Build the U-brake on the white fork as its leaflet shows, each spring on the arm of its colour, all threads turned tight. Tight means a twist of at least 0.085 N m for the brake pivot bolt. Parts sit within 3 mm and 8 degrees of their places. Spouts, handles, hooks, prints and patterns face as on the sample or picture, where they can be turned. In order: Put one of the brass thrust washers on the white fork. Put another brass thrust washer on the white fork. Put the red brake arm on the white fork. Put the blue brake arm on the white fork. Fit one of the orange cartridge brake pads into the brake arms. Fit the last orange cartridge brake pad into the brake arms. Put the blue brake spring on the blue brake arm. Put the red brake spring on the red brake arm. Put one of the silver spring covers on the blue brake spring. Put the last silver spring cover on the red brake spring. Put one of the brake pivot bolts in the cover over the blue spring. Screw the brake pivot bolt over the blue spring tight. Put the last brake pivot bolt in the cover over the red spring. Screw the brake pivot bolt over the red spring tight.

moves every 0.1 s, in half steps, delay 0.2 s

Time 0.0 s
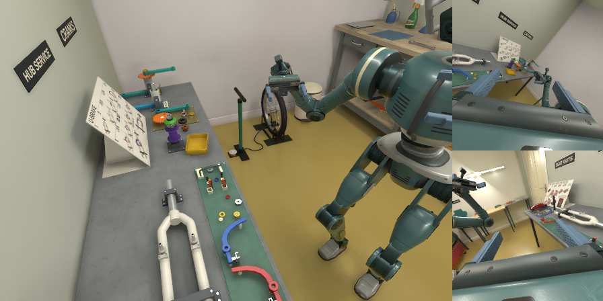C539 R549601441497507400400504504110e601653504 L604562364419507559552462576110e644632317

hold
R500496500 L500496500
R500482500e500482500 L500482500e500482500
R500466500e502464499 L500466500e501466502
R500454500e500454500 L500454500e500454500
R500446500e495452503 L500446500e495446496
R500448500e495452503 L500448500e497448495
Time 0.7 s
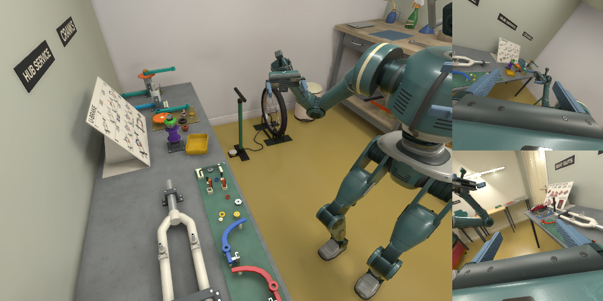C539 R549595441497507400400504504110e601647504 L604556364419507559552462576110e643626317

R500452500e498456501 L500454500e499452498
R500460500e502460499 L500460500e501460502
R500460500e502458499 L500458500e500460500
R500466500e505462497 L500464500e504466502
R500476500e510470496 L500476500e506478506
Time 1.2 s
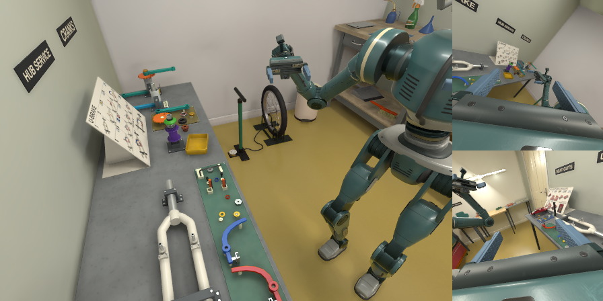C539 R549582441497507400400504504110e600635504 L604543364419507559552462576110e643613316

R500492500
L500500500
hold
hold
hold
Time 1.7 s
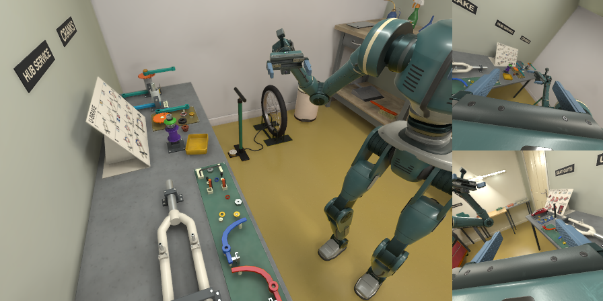C539 R549580441497507400400504504110e601631504 L604540364419507559552462576110e644610317

B501501499
B506504496
B513508491
B521513485
B528518479
B535522474
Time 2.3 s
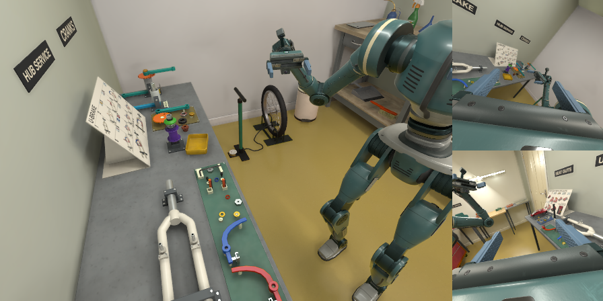C539 R548579440495506400400504505110e600631500 L601540362420507560553462576110e639610312

B541525471
B546528467
B550531463
B554533460
B558534459
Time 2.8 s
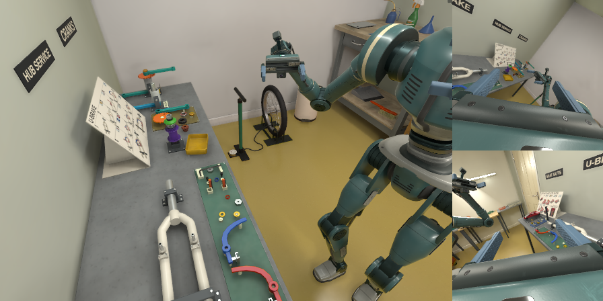C539 R539579430484507401401504516110e598631484 L584540348427507568561462569110e614610293

B560535458
B560536457
B559536457
B558535457
B556534459
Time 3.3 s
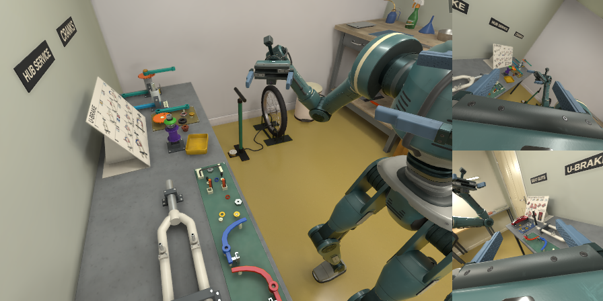C539 R524579418469507405405504531110e590631462 L555540330439507579571462559110e577610271

B553532462
B549530465
B544527468
B539524471
B533520476
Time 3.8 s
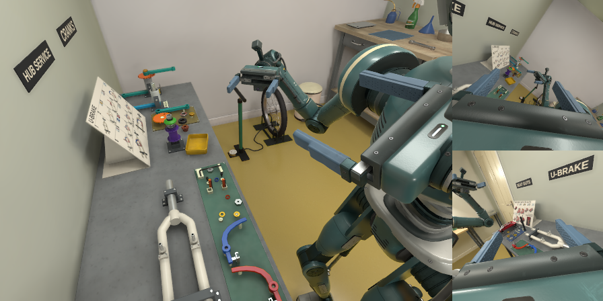C539 R509579410456507410410504544110e581631444 L527540318450507587579462548110e541610257

B526516481
B518512486
B511508491
hold
hold
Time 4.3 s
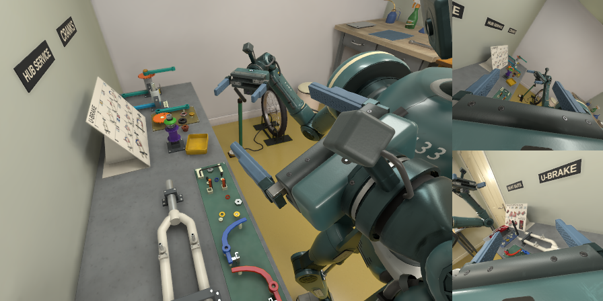C539 R501579406449507414414504551110e576631437 L512540313457507590582462542110e524610252

hold
hold
hold
R500510493502500499460
R499524484505498497460
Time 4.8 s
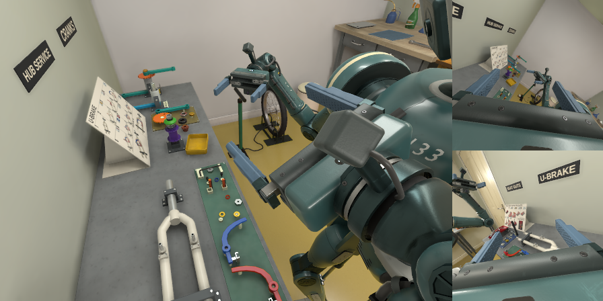C539 R501579406449507414414504551110e576631437 L512540313457507590582462542110e524610252

R497544469510496496460
R497564454516496495460
R495586439519494493460
R495600429522494490500
R496608427522494490500
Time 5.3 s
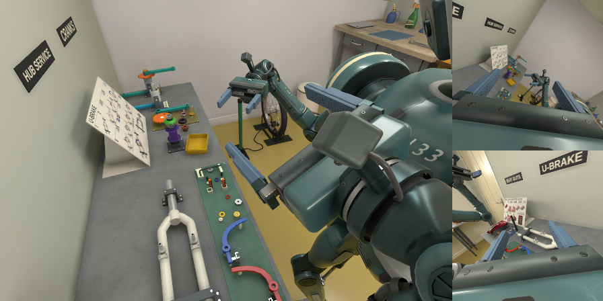C539 R500590398452516414413502549073e581634433 L512540313457507590582462542110e524610252

R496608427522494490500
R495608429522492490500
R496610434522492490500e510512479
R498610442522494490500e508512479
R499604451522494490500e504510483
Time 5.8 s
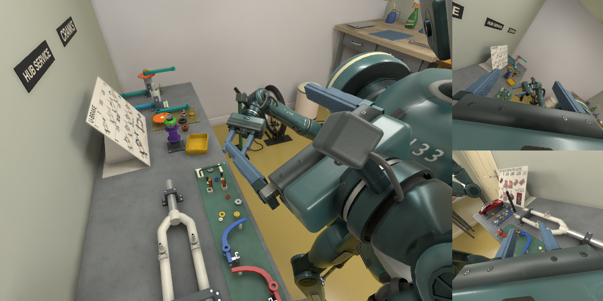C539 R499619379460537416410500543047e586637428 L512540313457507590582462542110e524610252

R499586465521494492500
R498566478515496493500
R500542488510498496500
R500524493505500497500
R501510497503500498500
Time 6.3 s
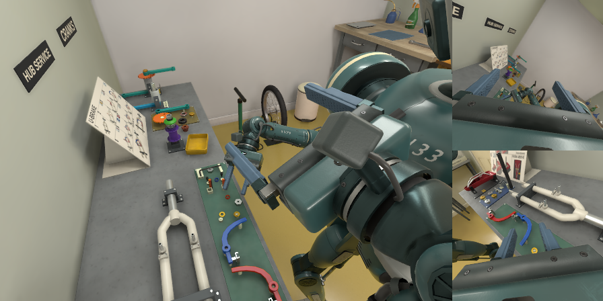C539 R498642369467553422408500539047e586638425 L512540313457507590582462542110e524610252

hold
hold
R500500500
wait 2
R501510502500500500488
R503522505
R505544508
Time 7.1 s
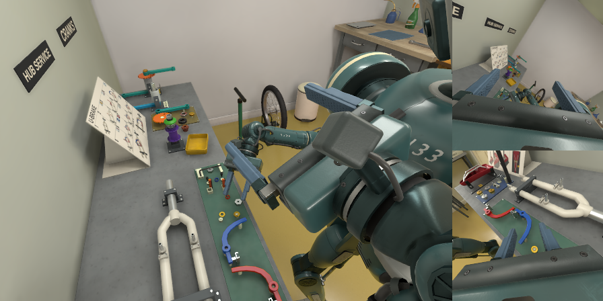C539 R498644368467555423408500539047e586638425 L512540313457507590582462542110e524610252

R506560510
R505566508e524504482
R504558507e517506482
R502542503
R501524502
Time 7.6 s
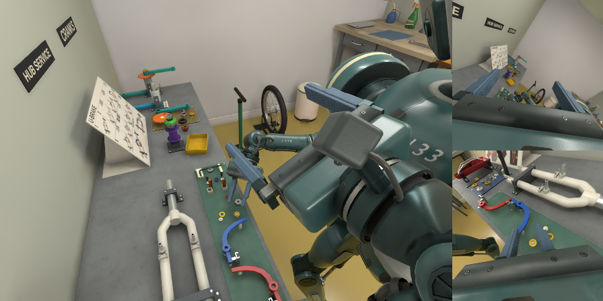C539 R500657370467554423408500539035e591639422 L512540313457507590582462542110e524610252

R498510501
hold
hold
R500500500
hold
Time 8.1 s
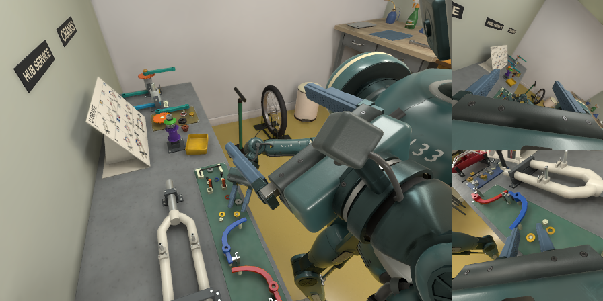C539 R500662370467555423408500539035e592639421 L512540313457507590582462542110e524610252

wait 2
R499508498
R499518498
R499524498
R499526498
R500522500
R498512501
R500506500
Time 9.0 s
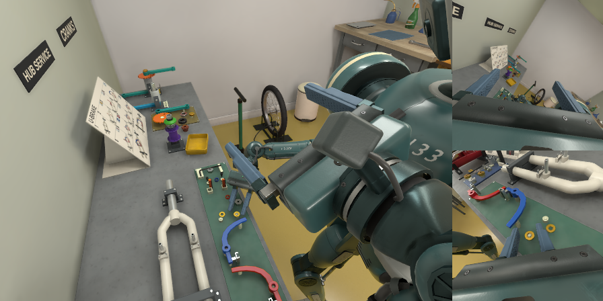C539 R500667370467554423408500539035e592640420 L512540313457507590582462542110e524610252

R500502500
hold
R500500500500502500482
hold
R500500500500500500500
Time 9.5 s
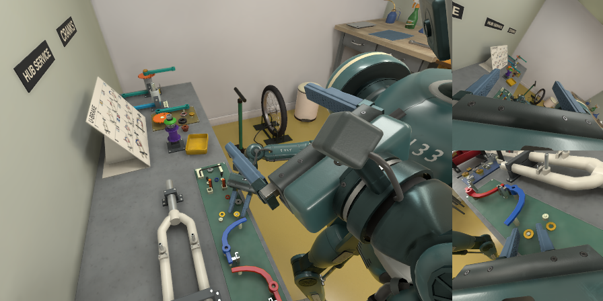C539 R499668370467554423408500539035e592640420 L512540313457507590582462542110e524610252

hold
hold
hold
R500488500
R497472499500498500500
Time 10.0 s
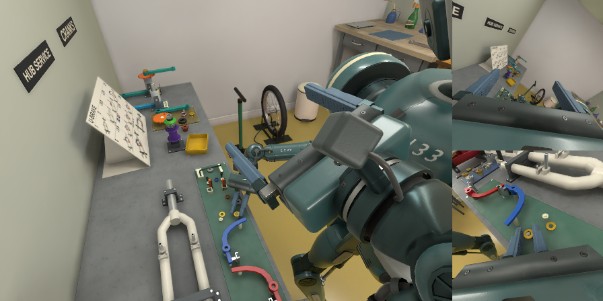C539 R499668370467554423408500540020e592640420 L512540313457507590582462542110e524610252

R487450491500494500500
R474432481500492500500e449502509
R452428469500490500500e420504501
R435436458500488500500e399504493
R424448451500488500500e388500484
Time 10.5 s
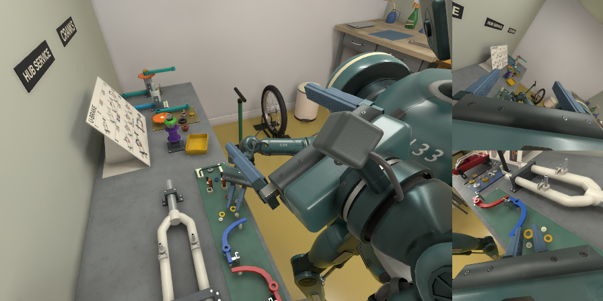C539 R494655366471555421406500535020e582640422 L512540313457507590582462542110e524610252

R417458448500490500500e387496472
R415466448500492500500e392488464
R413472446500492500500e396482460
R413480446500490500500e400474455
R411484445500490500500e404468450
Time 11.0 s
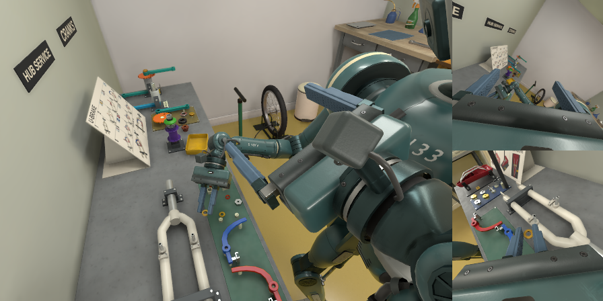C539 R472644352480555419403501525020e553638414 L512540313457507590582462542110e524610252

R411488445501492502500
R413494446501490502500
R421500451500488500500
R434506459500488500500
R459512476501492502500
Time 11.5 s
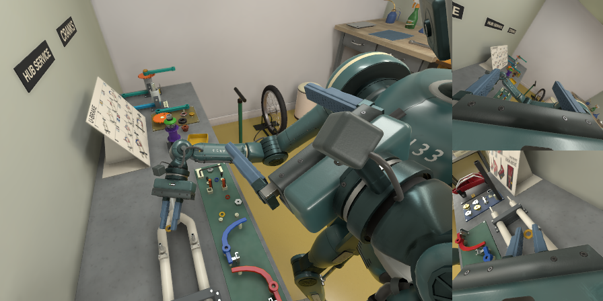C539 R450641338489555417401501514020e527626401 L512540313457507590582462542110e524610252

R485516491499496503500
R497514499498498501500
hold
hold
R500502500
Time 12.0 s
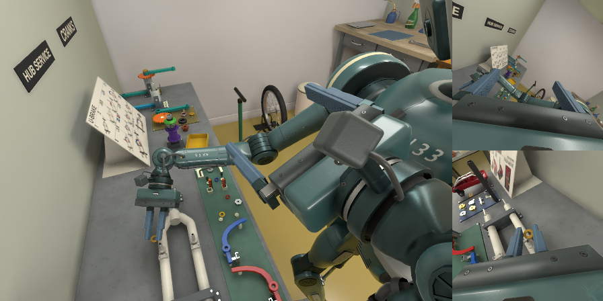C539 R444644334492554416400500509020e522621396 L512540313457507590582462542110e524610252

R500502500
hold
hold
R506510501
R511522502
R511530502
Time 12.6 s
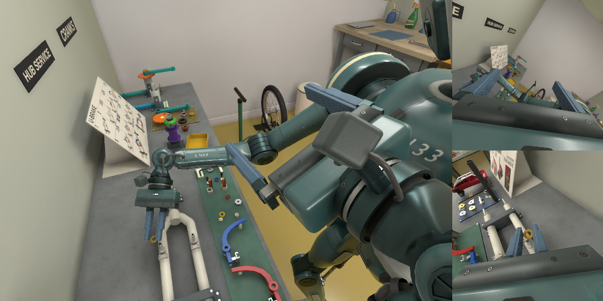C539 R445645334492554416400500509020e522621396 L512540313457507590582462542110e524610252

R508532502
R504530502
R501524502
R500526500
R500532500
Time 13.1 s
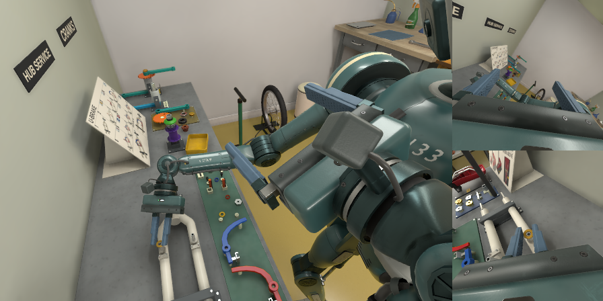C539 R446652335492554416400500509020e524623397 L512540313457507590582462542110e524610252

R500530500
R500522500
R500512500
R500508500500500500500
hold
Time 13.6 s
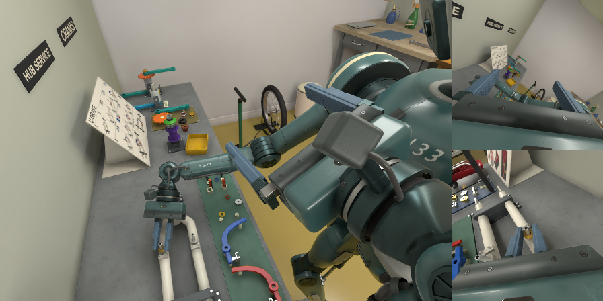C539 R446658335492554416400500509020e524623396 L512540313457507590582462542110e524610252

hold
R500504500
R500500500502500499510
R500500500502500499507
hold
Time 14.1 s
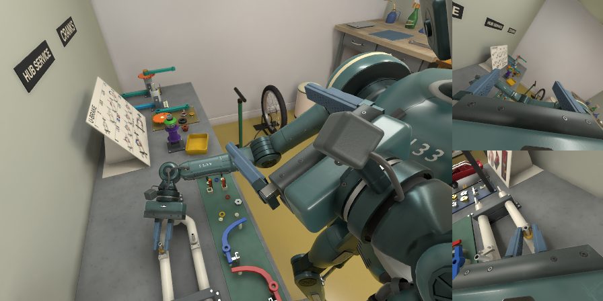C539 R446658335492554416400500509023e524623396 L512540313457507590582462542110e524610252

hold
hold
hold
R500486500e501502494
R500472500
R501460502500506500500
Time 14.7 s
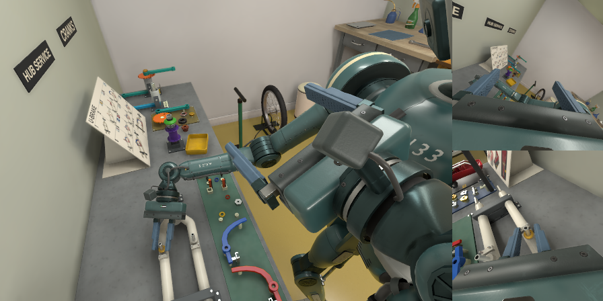C539 R446657335492554416400500509027e524624395 L512540313457507590582462542110e524610252

R505452508500514500500
R524456523502524499500
R544466539503530501508
R563478555503532501500e591556553
R575488561502532499500e600548553
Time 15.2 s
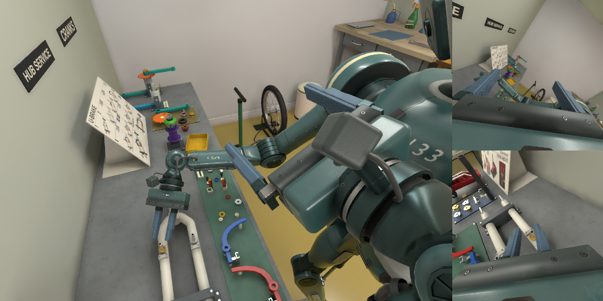C539 R451647340479556420403500525033e534631403 L512540313457507590582462542110e524610252

R581496567502530499500e606540551
R581504567502528499500e608530547
R579516568502526499500e611522541
R576526568502526499500e616514533
R572540565503528498500
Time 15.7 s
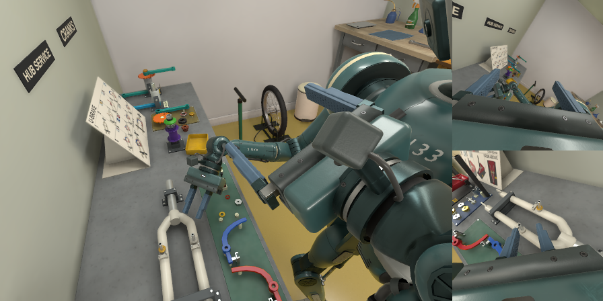C539 R471646358458558430414500551035e562641416 L512540313457507590582462542110e524610252

R566550560503530498500
R550560544503530498500
R531564530502528499500
R514552515502518499500
R504534507502508499500
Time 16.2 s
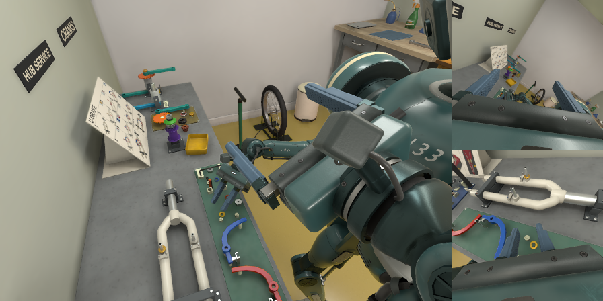C539 R486660371442560444431500572035e590642417 L512540313457507590582462542110e524610252

R500516500
R500508500
hold
hold
hold
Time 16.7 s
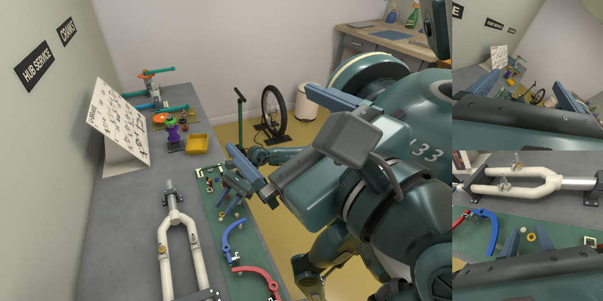C539 R487665372441560447433500574035e593642415 L512540313457507590582462542110e524610252

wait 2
R498508501
R497518502e502502492
R497524502
R498526501
R500522500
R500514500
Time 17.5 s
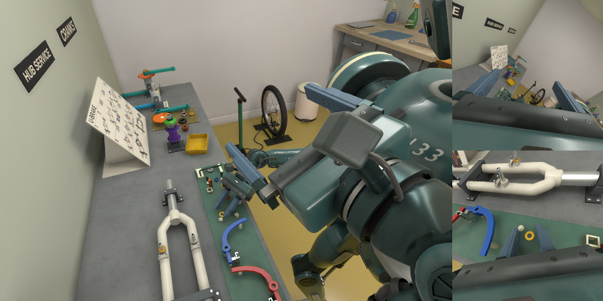C539 R486669372441560447433500574035e593642414 L512540313457507590582462542110e524610252

R500506500
R500504500
hold
hold
R500504500500500500482
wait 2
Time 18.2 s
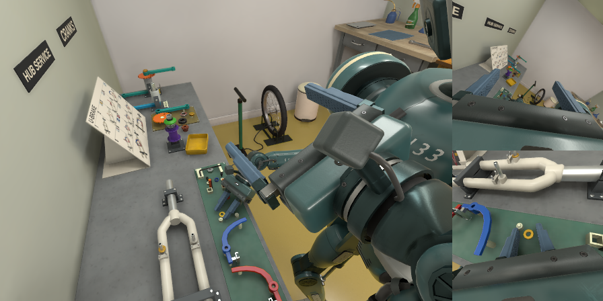C539 R486671373440560446433500574035e593642414 L512540313457507590582462542110e524610252

hold
hold
hold
R499504503502502499496
hold
hold
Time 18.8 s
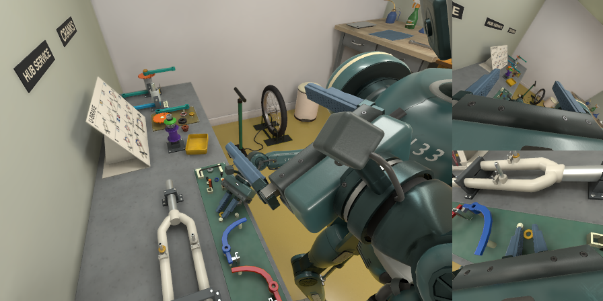C539 R486671372440560446433500575020e593642414 L512540313457507590582462542110e524610252

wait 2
R498494501
R498478501
R499450498500496500500
R498428494500492500500
R491416482500484500500
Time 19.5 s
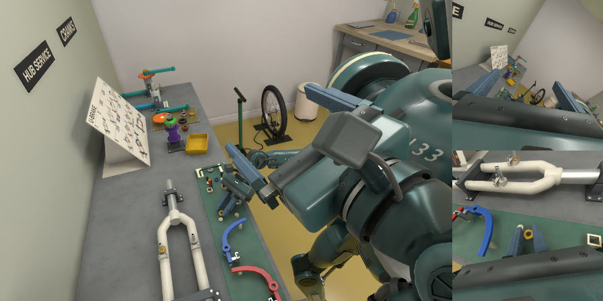C539 R486666372441560446433500574020e592642415 L512540313457507590582462542110e524610252

R481414470500476500500
R470422453500472500500e406498512
R461434439500472500500e394498494
R452450429500470500500e388494481
R449464423500470500500e390488473
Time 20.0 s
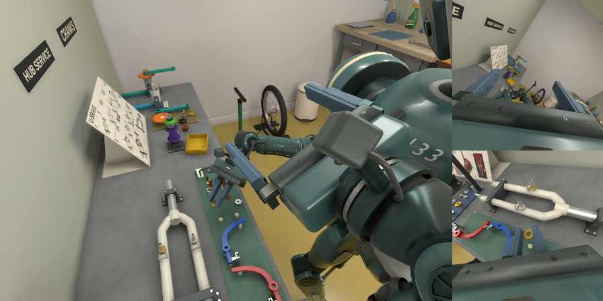C539 R480645363453560436419500559020e572641419 L512540313457507590582462542110e524610252

R448480422500470500500e398484463
R450492425500468500500
R461504439498466501500
R475514457500470500500
R488520477500480500500
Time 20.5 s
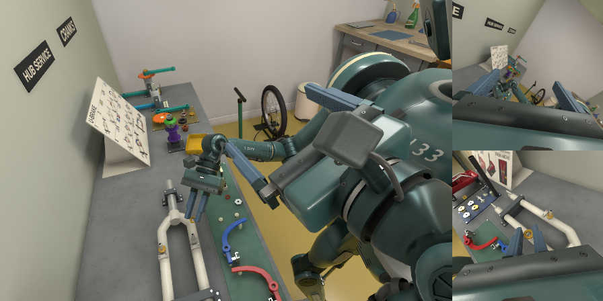C539 R468640343474560425405500532020e546636410 L512540313457507590582462542110e524610252

R496518493500490500500
R500512500
hold
hold
hold
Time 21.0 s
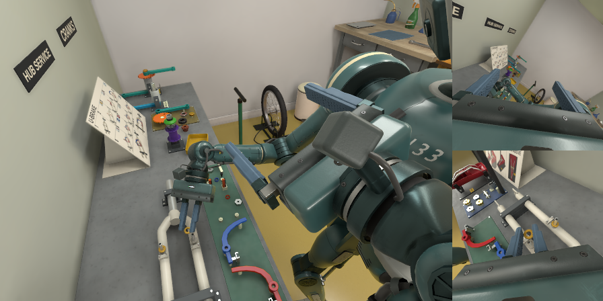C539 R466643340482560422403500523020e542635408 L512540313457507590582462542110e524610252

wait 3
R506512506
R511522510497500499500
R511528510
R506530506
R504528502
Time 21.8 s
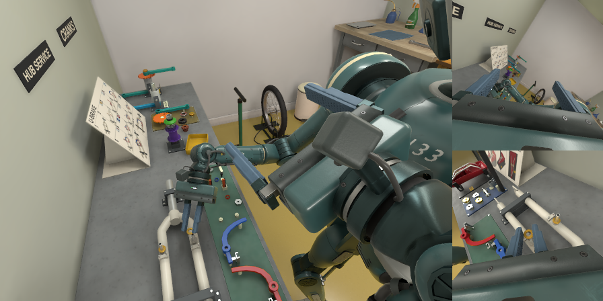C539 R468647342482559422403500523020e545636409 L512540313457507590582462542110e524610252

R501526502
R500528500e509506492
R500534500e510508489
R500530500
R500522500
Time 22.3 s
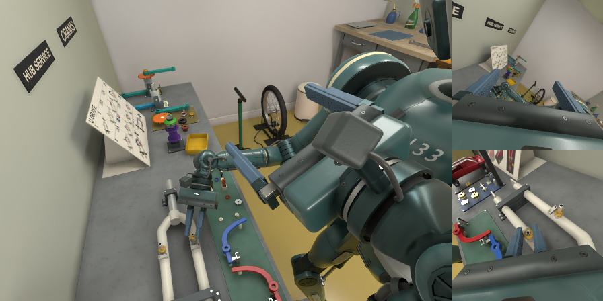C539 R468655342482559422403500523020e548638408 L512540313457507590582462542110e524610252

R500512500
R500506500
hold
hold
R500502500500500500510
R500502500500500500507
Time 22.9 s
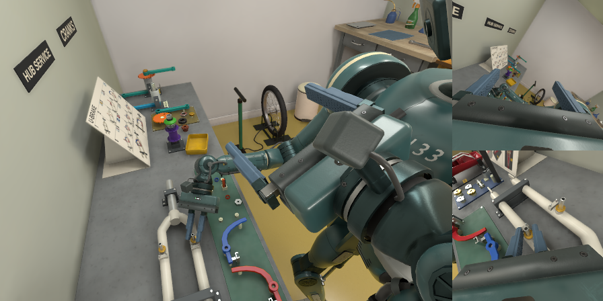C539 R468658342482559422403500523020e548638408 L512540313457507590582462542110e524610252

hold
R500498500
hold
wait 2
R500488500
R500472500
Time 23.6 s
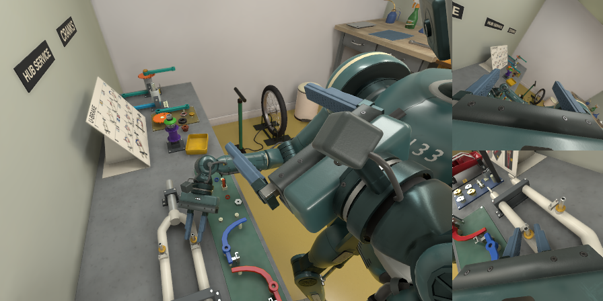C539 R468658342482559422403500523027e549638408 L512540313457507590582462542110e524610252

R500444500
R505426497500498500500
R535434477500494500500e498498501
R569458459500490500511e520512494
R590478447500490500500e535520492
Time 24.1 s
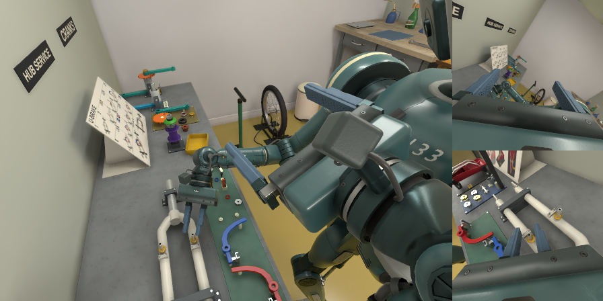C539 R469646341482559422402500522027e546637410 L512540313457507590582462542110e524610252

R593490445500490500500e542520492
R595500444500492500500e546520490
R595506444500492500500e549520488
R595512444500492500500e550518485
R590516445500492500500e551516484
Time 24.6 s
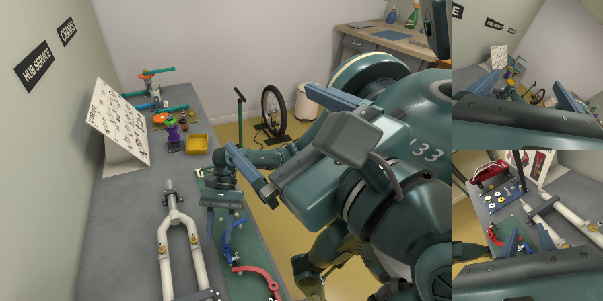C539 R493642328488560421401500514038e558642407 L512540313457507590582462542110e524610252

R592524446499492498500e554514484
R586532450499492498500e556512488
R571544459500492500500e550508492
R551550472500492500500e538506497
R527542487502494499500e523502502
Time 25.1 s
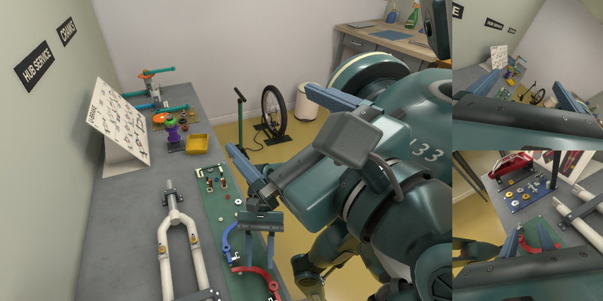C539 R517648314494560420400500507038e572646404 L512540313457507590582462542110e524610252

R510530496
R500516500
R500508500
hold
hold
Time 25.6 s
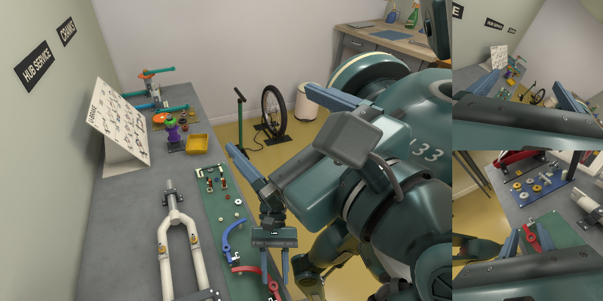C539 R521656311497560420400500504038e575646404 L512540313457507590582462542110e524610252

hold
R498508501500502500500
R498520501500504500500
R498528501
R500530500
R500524500
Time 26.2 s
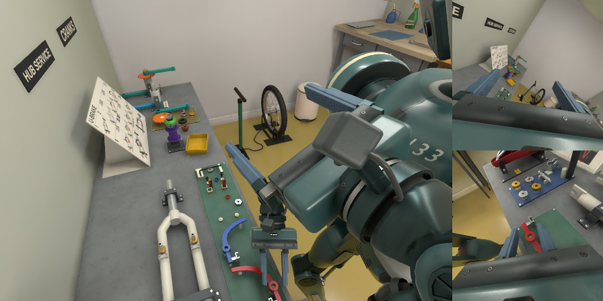C539 R521659311496560420400500506038e577646405 L512540313457507590582462542110e524610252

R500514500
R500508500
hold
hold
R500500500500500500476
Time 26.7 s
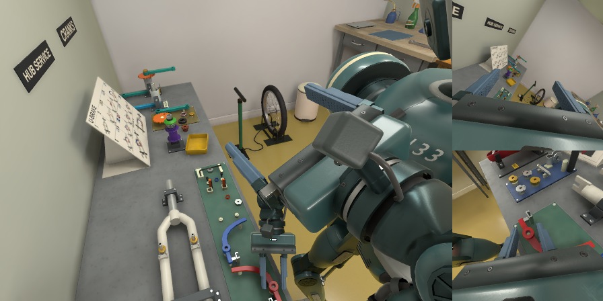C539 R521664311495560420400500506038e578646405 L512540313457507590582462542110e524610252

hold
hold
hold
hold
hold
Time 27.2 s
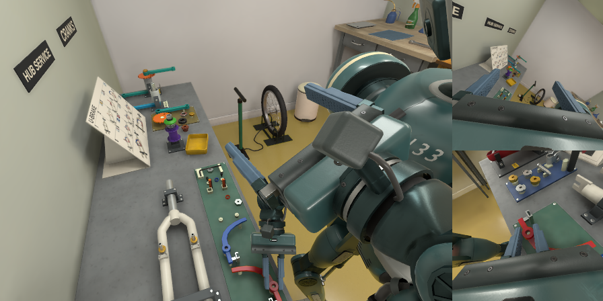C539 R521664311495560420400500506023e578646405 L512540313457507590582462542110e524610252

R500486500
R497470502
R482446509e481500496
R464432521e463498498
R441432533e441494504
R422446545500502500500
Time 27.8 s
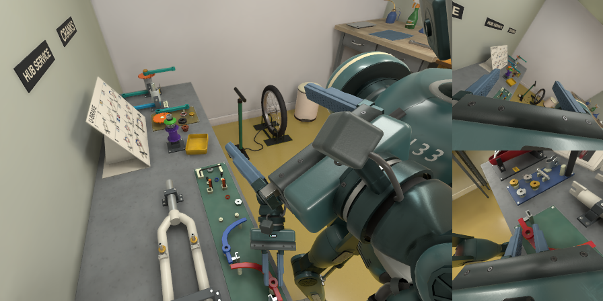C539 R519656313495560420400500506023e573645405 L512540313457507590582462542110e524610252

R410458553
R407468555
R405476556
R403482557e440476510
R402486558e442474506
